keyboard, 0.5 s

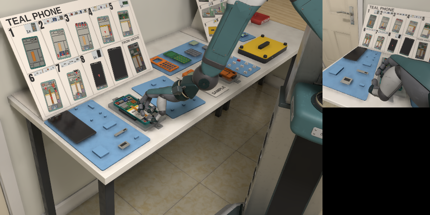R -9 651 846, -40 85 -35, -67 -1 75, 5, tips 17 32 107, 18 61 108, 7 43 74. Base. Camera 1507, 4 58 81, 100 -7 0

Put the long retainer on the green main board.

> a45 f25 s2 i1 q2 j3
